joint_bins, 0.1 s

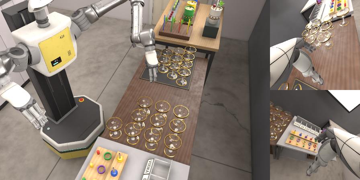R joints 74 108 -47 107 -79 76 -156, 495 -416 402, 0 0 -100, 100 0 0, 104, tips 9 -10 133, 25 112 135, 7 113 135, -11 113 131. L joints 106 81 -120 125 73 -26 36, 602 263 164, -1 1 -100, -79 62 2, 102, tips 9 8 134, 26 -110 135, 7 -110 136, -11 -43 71. Torso joints 587. Base. Camera 1093 -597 1043, -40 57 -72, 82 57 0

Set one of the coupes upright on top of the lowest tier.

128 128 128 128 128 128 128 255 128 128 128 128 128 128 128 128 128 128 128 128 121 117 136 125 113 119 152 250 128 128 128 128 128 128 128 128 128 128 128 128 128 128 128 128
